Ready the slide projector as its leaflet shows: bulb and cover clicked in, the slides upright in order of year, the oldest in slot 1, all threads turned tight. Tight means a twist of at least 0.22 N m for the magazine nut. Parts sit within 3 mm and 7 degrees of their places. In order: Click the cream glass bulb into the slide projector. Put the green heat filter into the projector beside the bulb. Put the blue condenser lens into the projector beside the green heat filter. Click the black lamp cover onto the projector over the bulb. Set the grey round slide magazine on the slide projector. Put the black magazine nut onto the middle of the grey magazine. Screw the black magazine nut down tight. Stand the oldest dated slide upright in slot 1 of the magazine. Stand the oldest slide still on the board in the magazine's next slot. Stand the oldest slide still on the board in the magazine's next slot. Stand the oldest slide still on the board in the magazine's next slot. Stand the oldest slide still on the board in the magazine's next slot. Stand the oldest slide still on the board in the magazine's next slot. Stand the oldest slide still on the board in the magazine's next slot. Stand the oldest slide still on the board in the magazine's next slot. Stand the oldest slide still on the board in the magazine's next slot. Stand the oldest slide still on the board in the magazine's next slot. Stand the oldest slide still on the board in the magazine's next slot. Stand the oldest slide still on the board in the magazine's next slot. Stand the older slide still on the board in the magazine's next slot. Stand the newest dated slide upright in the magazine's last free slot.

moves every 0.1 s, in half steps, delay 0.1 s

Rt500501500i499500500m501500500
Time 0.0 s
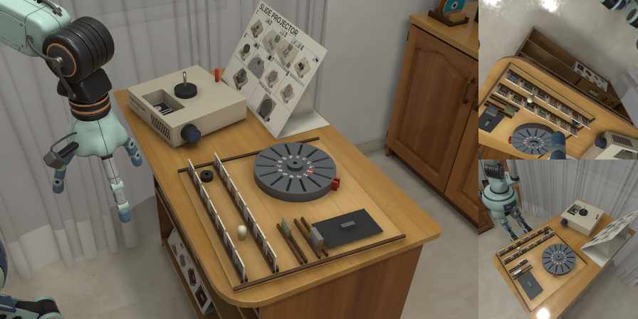C538 R446647417500600501448499586142t500418647i571541647m429541647e368571453

R500504508500504500500t500512500i490494500m510494500
R502512520500508500500
R502524541500516500500t500510499i491495499m509495499
R503536566500526500500t500507499i491495499m509495499
R503544582500532500500t500506500i492495500m508495500
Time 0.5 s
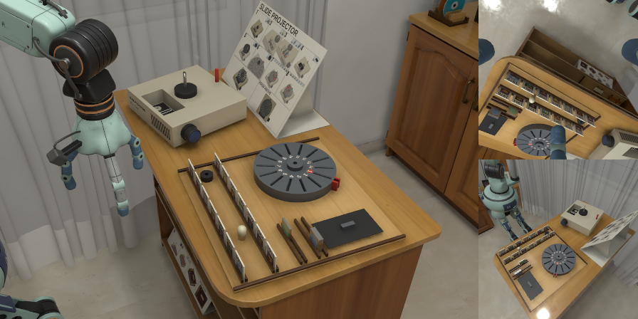C538 R446652426500600500459500591118t500432646i558533647m442533647e367571455

R504548586500534500500t500505500i496497500m504497500
R505550588502534499500t500501500i498499500m502499500
R505548588501534498500t500505501i486492500m514492500
R504548586501534498500t500502500i499500500m501500500
R503546582502532499500t500506500i494497500m506497500
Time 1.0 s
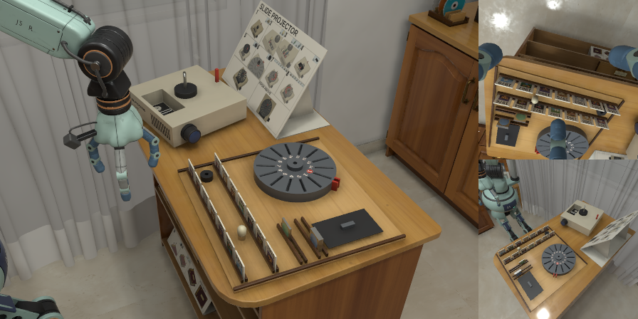C538 R448665450500600499490501600096t500439647i547527647m453527647e367571458

R501538568502528499500t500501500i506503500m494503500
R501526548502520499500
R501514525502510499500
hold
R501500502
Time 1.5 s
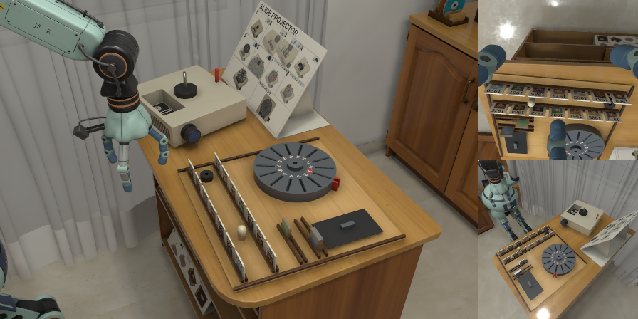C538 R448672461500600500506500600104t500440647i552530647m448530647e369572459

R500500500
hold
B504500499
B515498495
B529497491
B542495487
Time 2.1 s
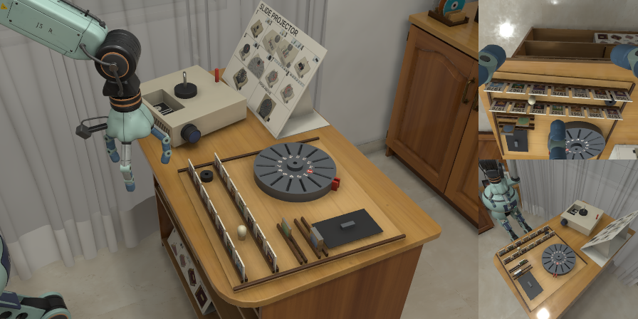C538 R453671462501600500507500600104t500440647i552530647m448530647e374572462

B552494483
B559493481
B560493481
B557493482
B552493483
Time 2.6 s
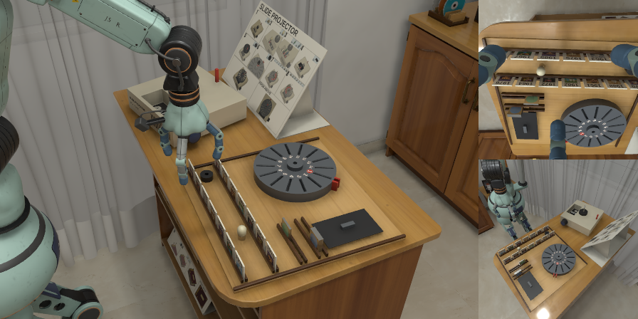C538 R482672468500600500513500599104t500440647i552530647m448530647e403572472

B542495486
B529497491
B515498495
hold
hold
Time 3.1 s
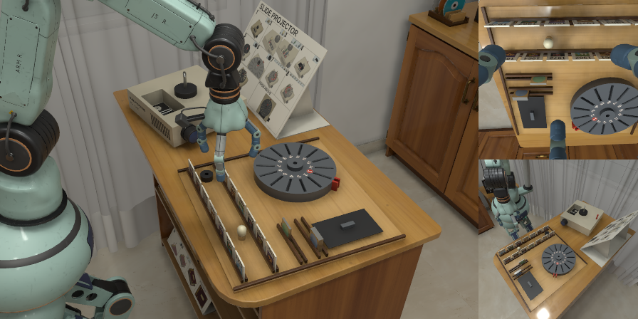C538 R495672469500600500517500599104t500440647i552530647m448530647e416572476

hold
hold
hold
hold
hold
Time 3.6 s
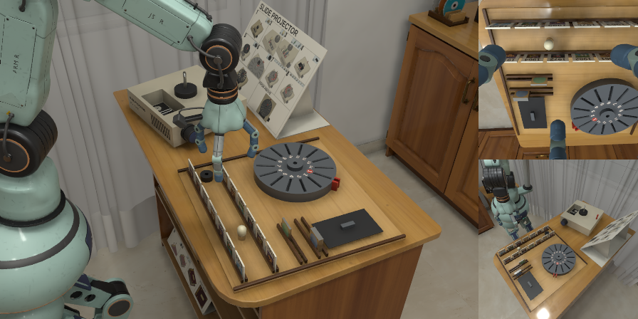C538 R494672469500600500517500599104t500440647i552530647m448530647e416572476

R500502500500502500500t500509500i494497500m506497500
R502506499500506500500t500514500i490495500m510495500
R504514499500512500500i490495500m510495500
R506520498500516500500i490494500m510494500
R508526498500522500500i490494500m510494500
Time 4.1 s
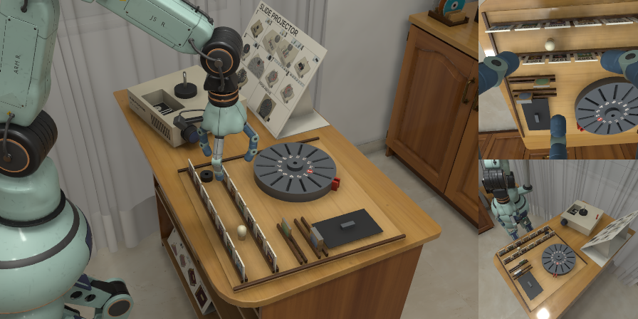C538 R495674468500600500524500597079t500453647i542524647m458524647e418572476

R510530497500528500500t500509500i490494500m510494500
R512536497500532500500t500512500i489494500m511494500
R512540497500534500500t500513500i489494500m511494500
R512540497500536500500t500513500i489494500m511494500
R512540499499536498500t500513500i489494500m511494500
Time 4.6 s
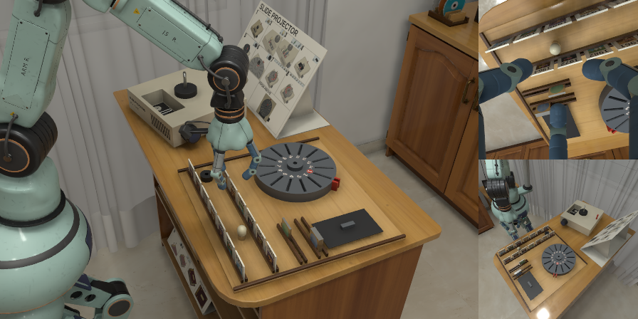C538 R498684468500600500552500585045t500469647i526515647m474515647e425575475

R512540499500536500500t500506498i494496498m506496498
R512540497502536499500t500515494i481489491m519489491
R512542497501534498500t500506498i493496497m507496497
R512540497500534500500t500512496i486492493m514492493
R512540497500536500500t500495504i508504505m492504505
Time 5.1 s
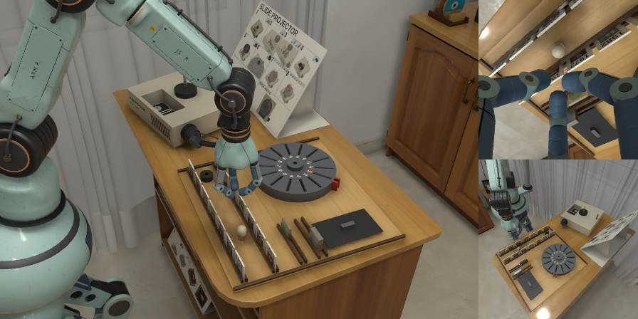C538 R501695467500600500577500564009t500485643i510506642m490506642e433579474

R512542497500534500500t500494503
R510542497500530500500
R508540498499524498500
R504536499499514498500
R502528499500508500500
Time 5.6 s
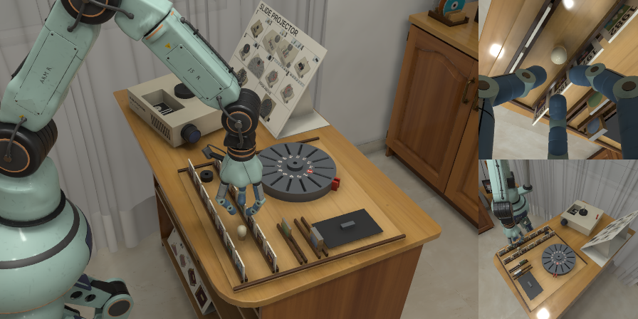C538 R504706466500600500590500543026t500479646i518510647m482510647e441583474

R502518499
R502510499
R500506500
hold
hold
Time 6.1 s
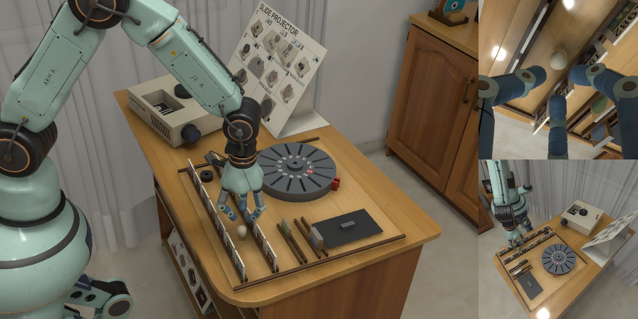C538 R504709466500600500591500541026t500479646i518510647m482510647e443585474

hold
R500510500
R499524502
R501542502499500498500
R501550502
R501544502
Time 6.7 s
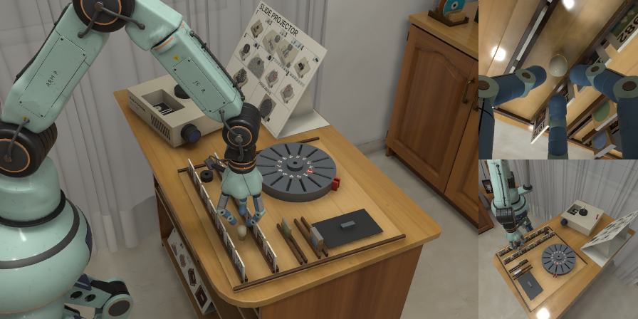C538 R504716466500600500591500541026t500479646i518510647m482510647e447588473

R501530502t500504500i495498500m505498500
R500516500
Rt500504500i495497499m505497499
R500502500t500501500i498499499m502499499
Rt500504498i494496497m507496497
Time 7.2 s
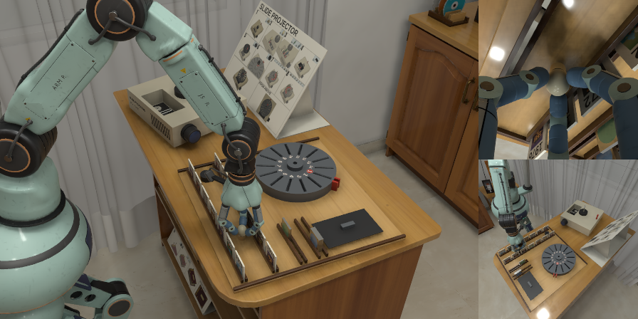C538 R504721467501600500591500541019t500482647i515509647m485509647e450590473

Rt500508496i489494494m511493494
Rt500510495i486492492m514491492
hold
Rt500508496i489494494m511493494
R500496500t500506497i491495496m509495495
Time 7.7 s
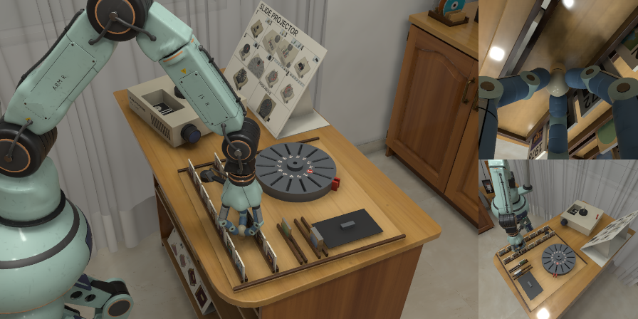C538 R504722467501600500591500541017t500483646i514508646m486508646e450590473

R500482500
R500464500
R498434501
R494412508
R482420539500502500500
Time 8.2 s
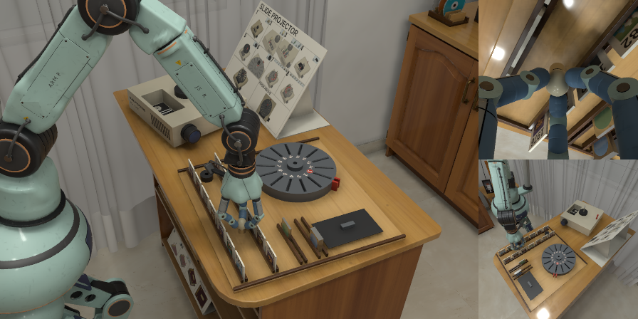C538 R504711467501600500591499541017t500482646i514508646m486508646e442584474

R466444570501504502500t500508496i489494494m511493494
R457470590501504502500t500509496i488493493m512493493
R455484596500504500500t500510496i487493493m513492493
R453494597501504502500
R452496599501506502500
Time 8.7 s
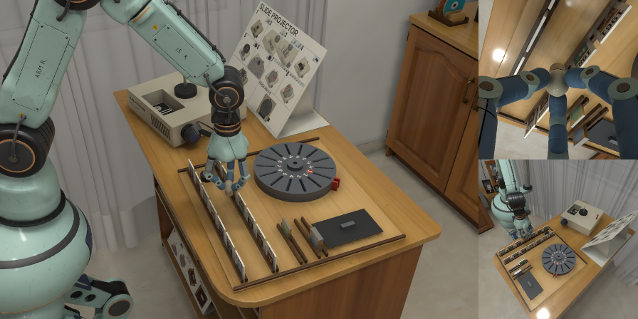C538 R494700487501600499592500538017t500483646i514507646m486508646e429577481

R454498599502506501500
R454498599502504501500
R453500597502504499500
R452500599502506499500
R452498599502506501500
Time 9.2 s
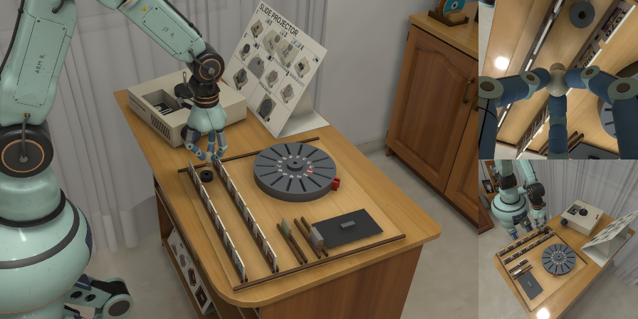C538 R481699514501600499594499534017t500483646i514508646m486508646e423576488

R454498599
R454498599502504501500
R454498599502506501500
R454500599
R454500599501504502500
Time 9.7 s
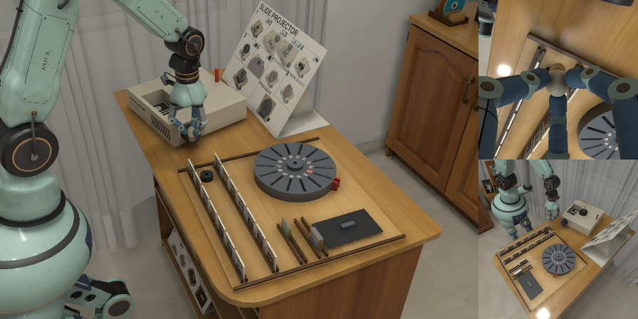C538 R468698540501600499596500529017t500483646i514508646m486508646e422577496

R454498601502506501500
R454498599502506501500
R452500599502504501500
R452498599502504501500
R454498599502504501500
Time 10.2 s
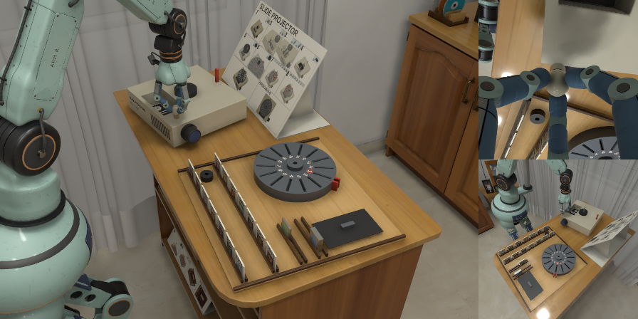C538 R455698567500600499597500525017t500483646i514508646m486508646e421582509

R454500599500504500500
R454502599500506500500
R453506597502506501500t500509496i489494494m511493494
R456518592502504501500t500510495i488493493m512492493
R463532580
